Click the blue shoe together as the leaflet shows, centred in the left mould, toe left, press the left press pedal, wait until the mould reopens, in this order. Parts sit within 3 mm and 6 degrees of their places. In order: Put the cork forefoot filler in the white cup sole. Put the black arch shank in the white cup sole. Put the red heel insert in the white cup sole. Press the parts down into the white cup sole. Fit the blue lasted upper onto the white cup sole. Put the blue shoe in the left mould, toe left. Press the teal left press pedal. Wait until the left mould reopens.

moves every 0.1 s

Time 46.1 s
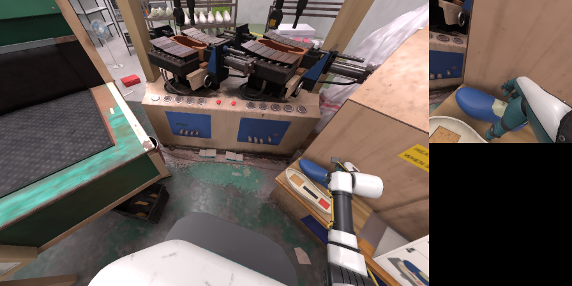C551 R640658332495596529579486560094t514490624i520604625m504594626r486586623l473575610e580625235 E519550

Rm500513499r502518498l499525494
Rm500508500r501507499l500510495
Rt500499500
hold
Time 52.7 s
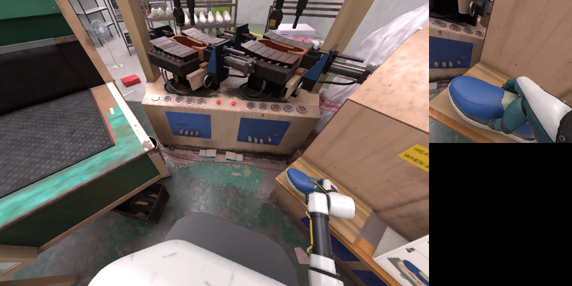C551 R621675319492596526578490562064t516508625i520589625m503585625r487584622l472588610e566632221 E519550

R499512499
R499515499
R499518499t503548486m500485497l501500500
R498518499
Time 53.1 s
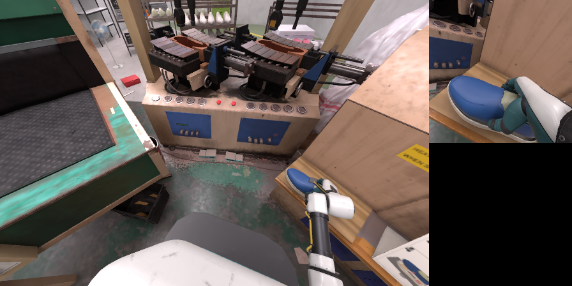C551 R622676320492596527578489562064t516508624i521589625m504585625r488584622l472589609e567632223 E519550

R498519499
hold
R498519498
hold
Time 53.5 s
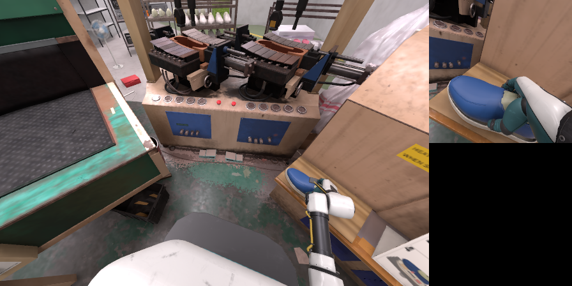C551 R623676321492596527577489563064t517507624i521588625m504584625r488583622l473589609e568632223 E519550

hold
R497516498
R497510499e494493499
R498500499e494484499
R498489499e495478499
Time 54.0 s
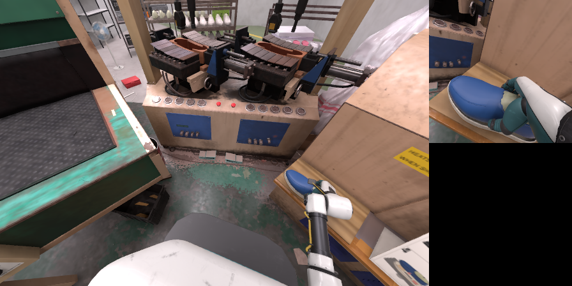C551 R621680320491596525577491563063t516508624i521588626m504585625r488584622l473589609e566633223 E519550

R497478499e498477498
R498471500e500477498
R498472500e501478499
R498477498e501479499
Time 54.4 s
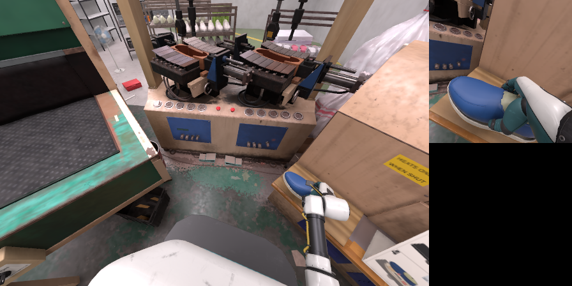C550 R621681321492596526578490562063t516508624i521588626m504585625r488584622l473589609e565634224 E519550

R499484499e501483500
hold
Rt504548486
hold
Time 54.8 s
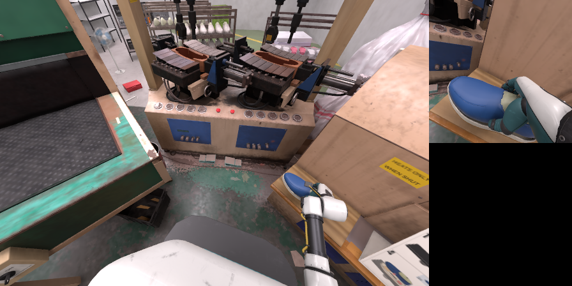C550 R621683321492596526578490562063t516508624i521588626m504585625r488584622l473589609e565633224 E519550

R499493499
hold
hold
hold
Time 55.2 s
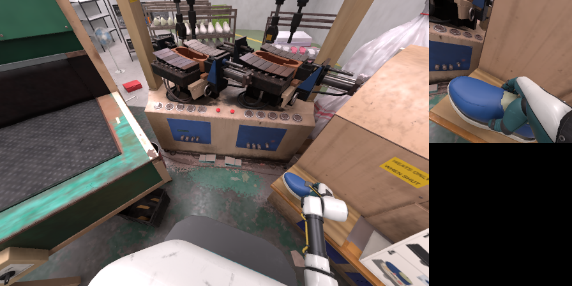C550 R621683321492596526578490562063t516508624i521588626m504585625r488584622l473589609e565633224 E519550

R500482502499501498500t505548486
R502469504498503496500
R503457505498506494500
R503453502498508494500
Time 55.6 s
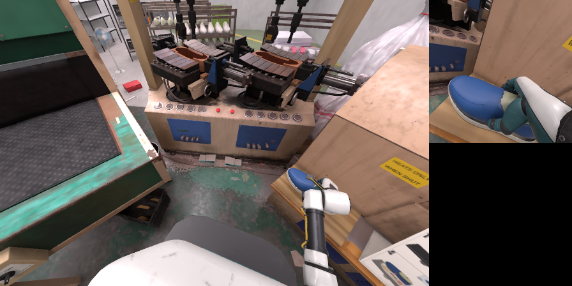C550 R623671322499597523581487557063t517508624i521589626m504585625r488584622l473589609e564633226 E519550

R504447500498510494500
R505442499498511493500
R505441497499512492500
R504442495500513493500
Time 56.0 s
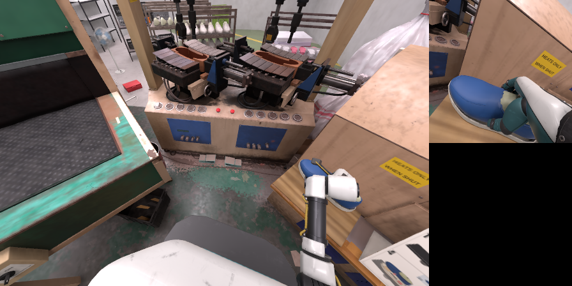C550 R626649321513597520588479543063t518508624i521589626m504584625r488583622l473589609e563632232 E519550

R503443492501514494500
R504442491501514493500
R504443490502514493500
R503443490503515494500
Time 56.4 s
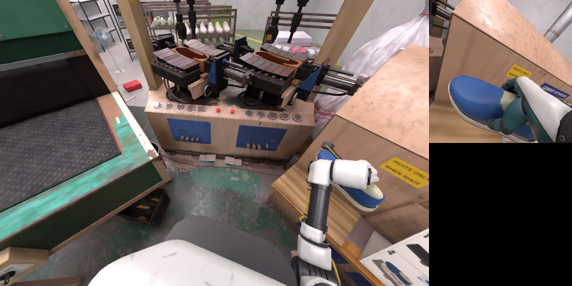C550 R629626318525595519593470523063t518508624i521588626m504584625r488583622l473589609e562631241 E519550

R502443488504516494500t502548486i500474497r500494499
R502443486504516494500
R502445486505516494500
R503445487506516493500
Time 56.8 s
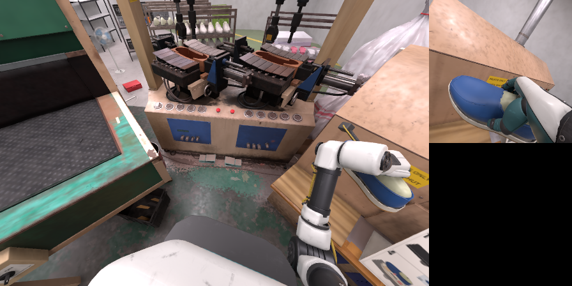C550 R631604312538591518592462498063t518508624i521588626m503584625r488583622l473589609e563627253 E519550

R502446486506517494500
R501448486506517494500
R501450487507516494500t501549486
R502452487507516494500
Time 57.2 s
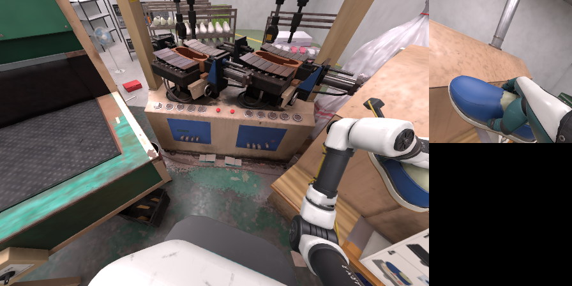C550 R633583307549585517585456472063t517508624i520588626m503584625r487583622l473589609e566620265 E519550

R501455487507515494500
R500459488506513494500
R498466489505511495500
R497472491504509496500
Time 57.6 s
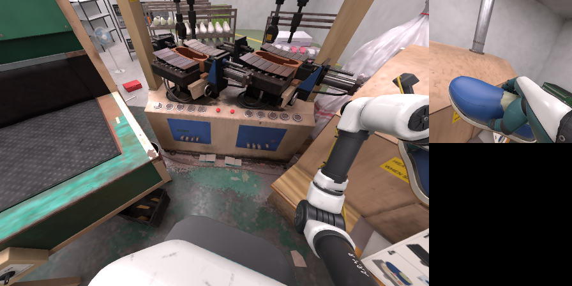C550 R634569302558580513575454452063t516508624i520588626m503584625r487583622l473589609e570612273 E519550

R497483495503505498500
hold
hold
hold
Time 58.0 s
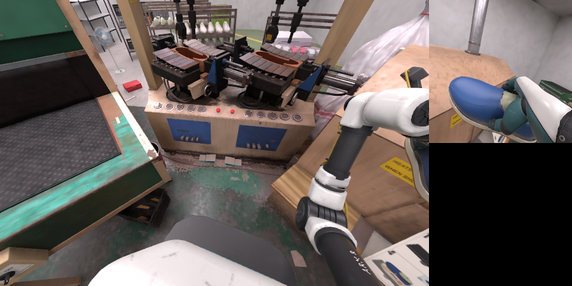C550 R634567301559579513573454449063t516508624i520588626m503584625r487583622l473589609e571610275 E519550

hold
hold
R497494498
R496494498500500499500
R496494498
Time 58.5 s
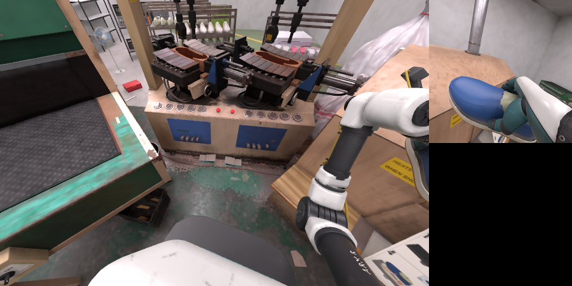C550 R634567301560579513573454450063t516508624i520588626m503584625r487583622l473589609e571610275 E519550

hold
hold
hold
B501500502
B504499504
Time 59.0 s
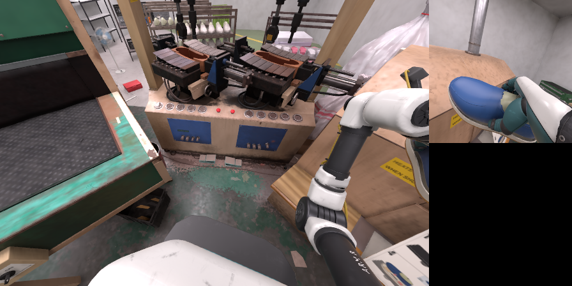C550 R634566301560579513573454450063t516508624i520588626m503584625r487583622l473589609e571610275 E519550

B507499507
B510498510
B513498513
B516497516
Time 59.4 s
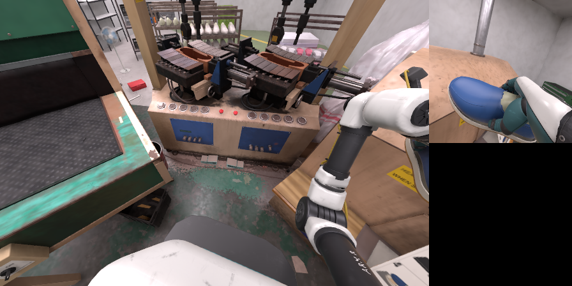C550 R634567301560579513573454450063t516508624i520588626m503584625r487583622l473589609e570610274 E519550

B519497519
B522497522
B524496524
B526496527
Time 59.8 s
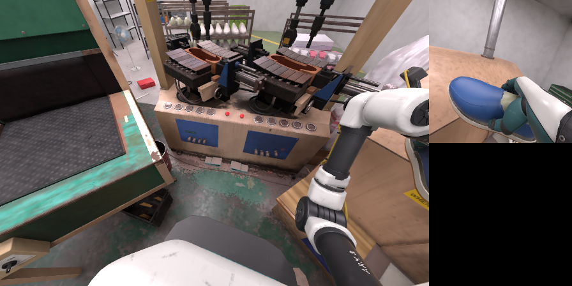C550 R634567301560579513573454450063t516508624i520588626m503584625r487583622l473589609e570610273 E519550

B529496530
B531495532
Rt504549486 B534495534
B536495536
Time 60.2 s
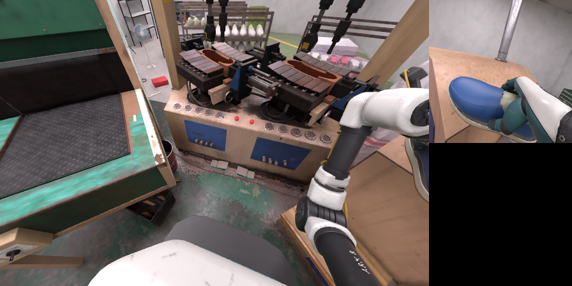C550 R634567301560579513573454450063t516508624i520588626m503584625r487583622l473589609e570610273 E519550

B538494538
B540494541
B542494542
B543494544
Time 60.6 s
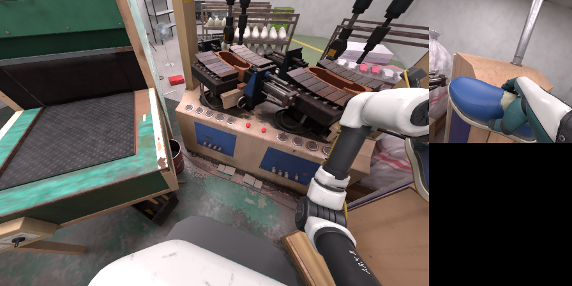C550 R634567301560579513573454450063t516508624i520588626m503584625r487583622l473589609e570610272 E519550

B545494546
B546494547
B547494548
B549493549
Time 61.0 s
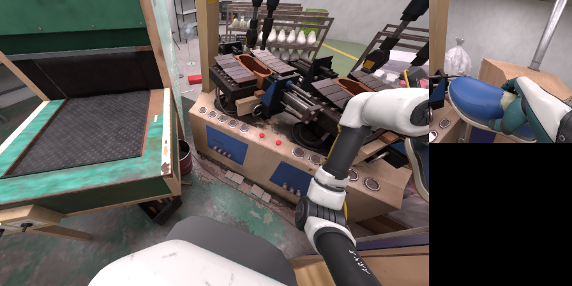C550 R634567301560579513573454450063t516508624i520588626m503584625r487583622l473589609e569610272 E519550

B550493550
B550494551
B550494551
B551493552
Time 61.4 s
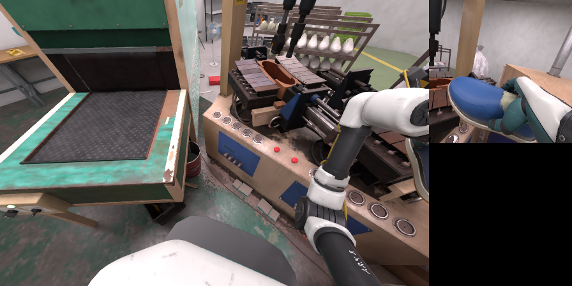C550 R634567301560579513573454450063t516508624i520588626m503584625r487583622l473589609e569610271 E519550

B551493552
B552493552
B551493552
B551493552
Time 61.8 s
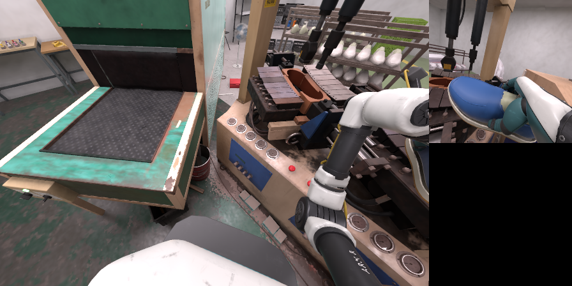C550 R634567301560579513573454450063t516508624i520588626m503584625r487583622l473589609e569610271 E519550

Rt505549486 B550493550
B550494550
B550494550
B548494549
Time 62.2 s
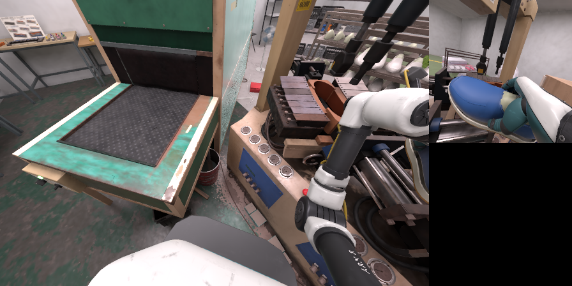C550 R634567301560579513573454450063t517508624i520588626m503584625r487583621l473589609e569610272 E519550

B546494547
B545493546
B544493545
B543494543
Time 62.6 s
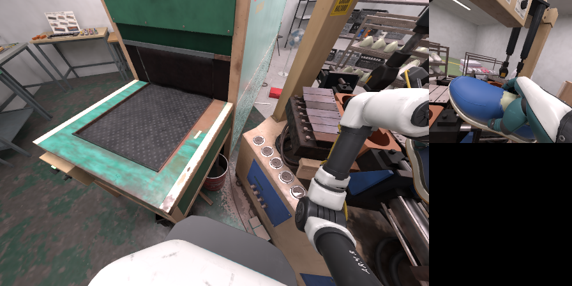C550 R634567301560579513573454450063t517508624i520588626m503584625r487583621l473589609e569610272 E519550

B541495541
B539495540
B537495538
B535494536
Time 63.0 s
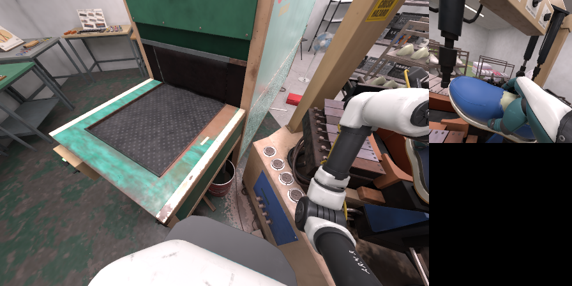C550 R634566301560579513573454450063t517507624i520588626m503584625r487583621l473589609e570610272 E519550

B533495533
B530495530
B528496528
B525496526
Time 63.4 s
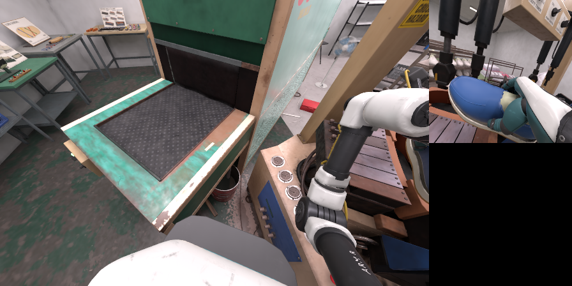C550 R634567301560579513573454450063t517508624i520588626m503584625r487583621l473589609e570610273 E519550

B523496523
B519497520
R498495498t503549486i500475497 B516498517
B514498515
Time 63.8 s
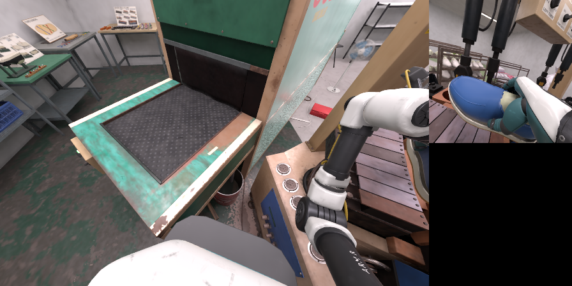C550 R634567300560579513573454450063t517507624i520588626m503584625r487583621l473589609e570610273 E519550

B512498512
B509498509
B506499505
hold
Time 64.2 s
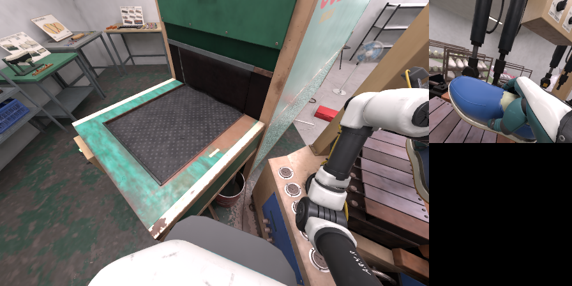C550 R634567301560579513573454450063t517507624i520588626m503584625r487583621l473589609e570610274 E519550

hold
hold
hold
hold
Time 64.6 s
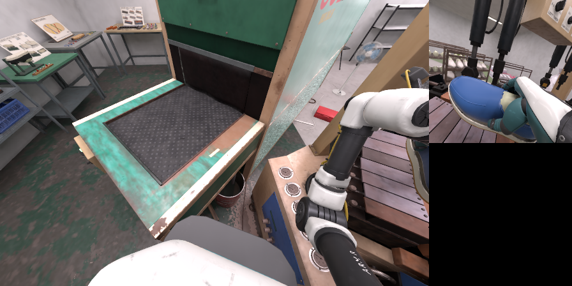C550 R634566301560579513573454450063t517507624i520588626m503584625r487583621l473589609e571610275 E519550

Rt502549486
hold
hold
hold
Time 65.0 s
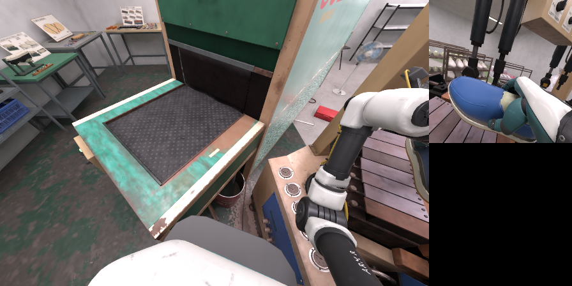C550 R634567301560579513573454450063t516507624i520588625m503584625r487583621l473589609e570610275 E519550

E496499
E479494
E450485
E417475
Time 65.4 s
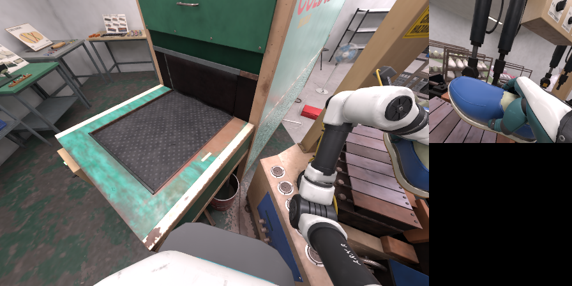C548 R625567316558579520578454459063t516507624i520588625m503584625r487583621l473589609e565611283 E512548

E387466
E366460
E357458
E362460
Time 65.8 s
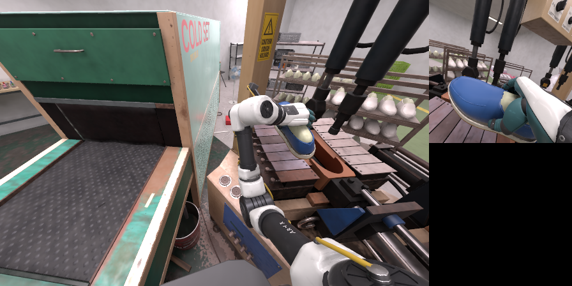C539 R560570369537579548588454508063t516507624i520588625m503584625r487583621l473589609e527614308 E480538

E381465
E411474
E447484
hold
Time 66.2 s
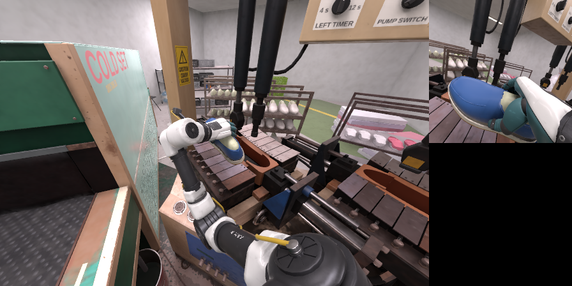C532 R505573380517579559579454540063t516507624i520588625m503584625r487583621l473589609e497616311 E458532

hold
hold
hold
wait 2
R503502502499501497500
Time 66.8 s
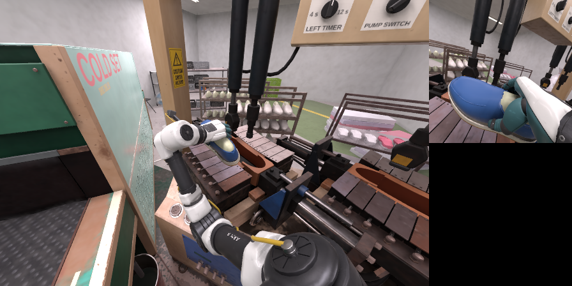C532 R502573380516579559578454541063t516507624i520588625m503584625r487583621l473589609e495616311 E457531

R506509508497502495500
R509515513495504493500
R511517516494504492500
R512521519493505490500
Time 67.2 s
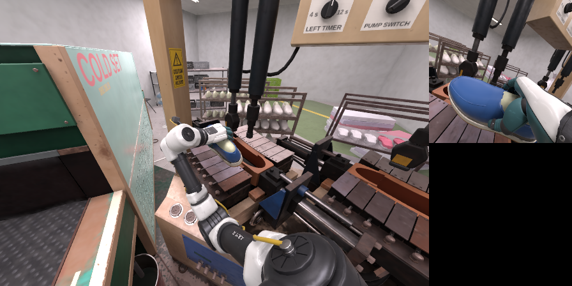C532 R506581386526581552576449541063t516507624i520588625m503584625r487583621l473589609e503618314 E457531

R513524521493506489500
R514526522492506488500
R515526523492506487500
R514520521493505488500
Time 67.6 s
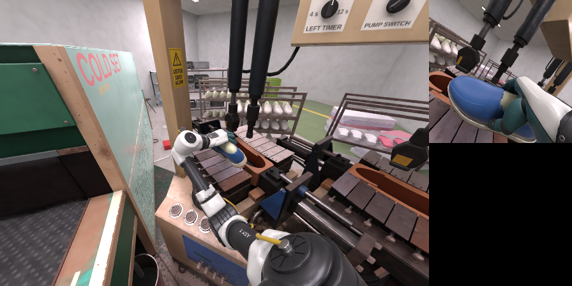C532 R513594396545581539570441541063t516507624i520588625m503584625r487583621l473589609e510619316 E457531

R513512518494504489500
R511504514496504491500
R509500511497504492500
R507497507498503493500
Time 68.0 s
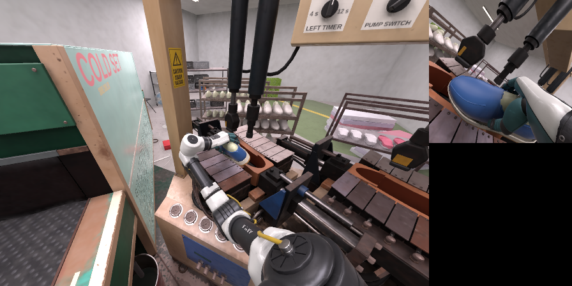C532 R519599404558576529564435542063t517507624i520588625m503584625r487583621l473589609e512616319 E457531

R505496505499502495500
hold
hold
R499494497
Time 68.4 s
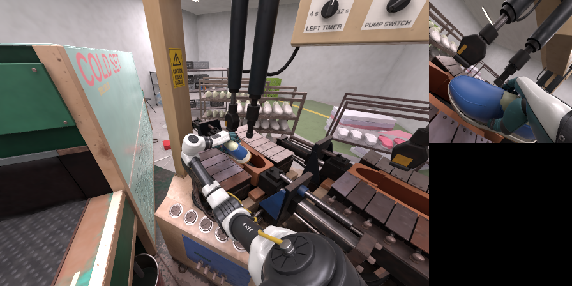C532 R521600406562574527562433542063t517507624i520588625m503584625r488583621l473589609e513615320 E457531

hold
hold
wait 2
R503497504498501496500
R507499512497501493500
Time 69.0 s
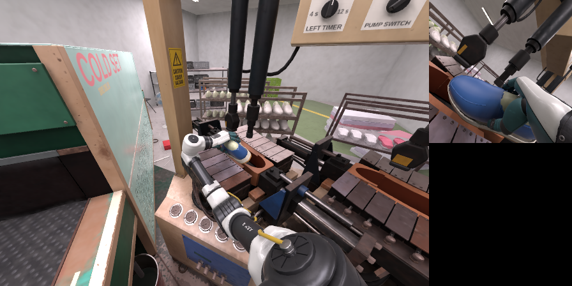C532 R521600407563573526561433542063t517507624i520588625m503584625r488583622l473589609e513615321 E457531

R510501519496501491500
R511503523495500491500
R510506526495498493500
R509508528496496496500t500549486
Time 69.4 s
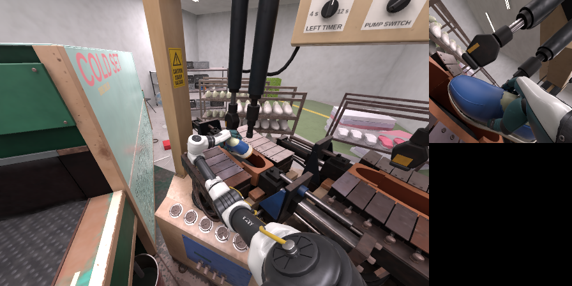C532 R526603417572567520552429548063t518507624i520588625m503583625r488582621l473589609e513609325 E457531

R508509527497493500500
R508511525496492503500
R507511521495493506500
R507510515494494509500
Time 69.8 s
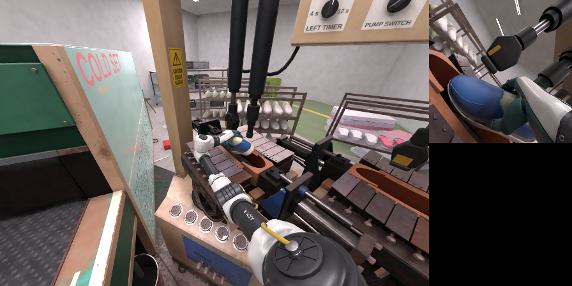C532 R530611429567571522550435557063t518507624i521588625m504583625r488582621l473589609e514604329 E457531

R506508509495495510500
R505507505495497510500
R505506503495498511500
R506504502496498511500
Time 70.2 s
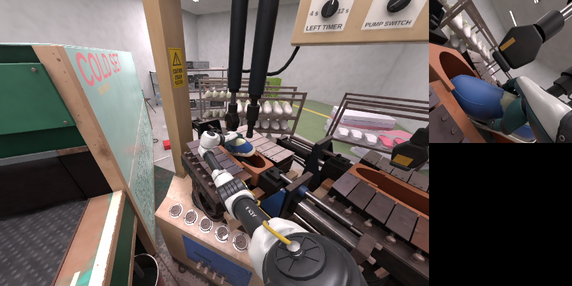C532 R532617433554582518556449565063t518507624i521588625m504583625r488582621l473589609e516602331 E457531

R506504501498499512500
R507504500498500512500t499549486
R507503498499501512500
R507502497500501512500
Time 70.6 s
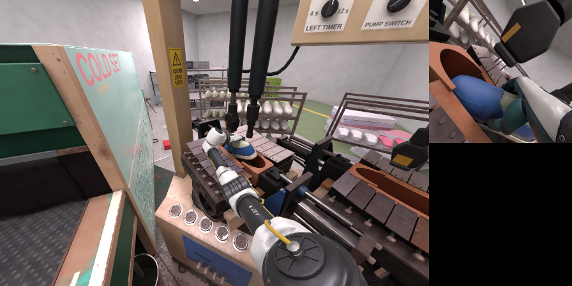C532 R535622435537591516564462567063t517507624i521588625m504584625r488583621l473589609e520601332 E457531

R507503497500501512500
R506504497500501513500
R506504497502502513500
R506505496504503512500
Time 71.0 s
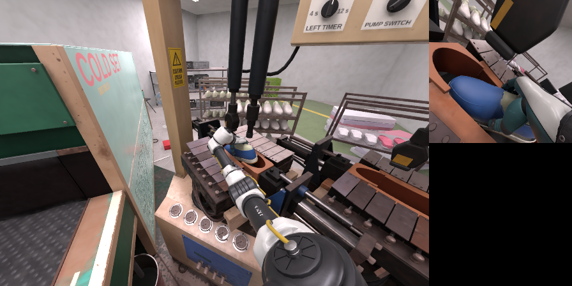C532 R537627435519597516571475566063t516507624i521588625m503584625r488583621l473589609e527603332 E457531

R505505495505503512500
R505505494505503512500
R504504495505503511500
R504503495504503510500
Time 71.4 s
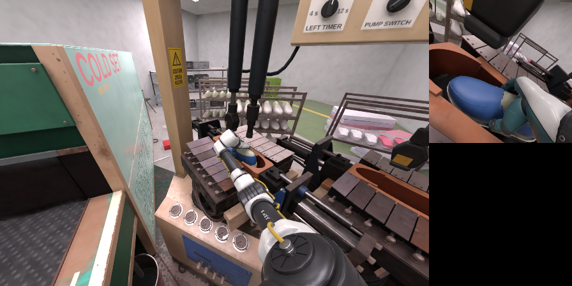C532 R538632434502598522578484561063t515508624i520588625m503584625r487584621l473589609e535606329 E457531

R503501496503502508500
R502499496503502505500
hold
hold
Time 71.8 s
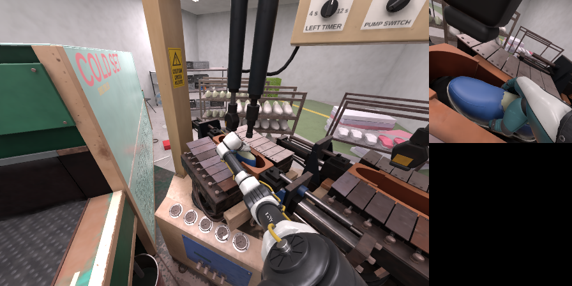C532 R539634433495597526581489558063t514508624i520588625m503584625r487584621l473589609e539608328 E457531

R500493497500500500500t504549486m501485496
R500494497
hold
hold
hold
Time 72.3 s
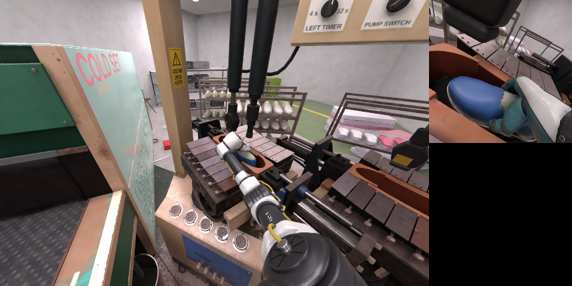C532 R539634433495597525581489558063t515508624i520588625m503584625r487584621l473589609e539608328 E457531

R500496498500501501500
R500498499500503502500
R500500498t505549486
R500501498501501501500
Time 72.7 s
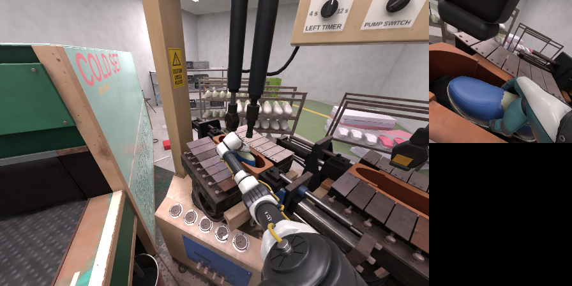C532 R539635434493597525582491556063t515508624i520588625m503584625r487584621l473589609e538607328 E457531

R501501497
R501500497
R500498497
R500497497
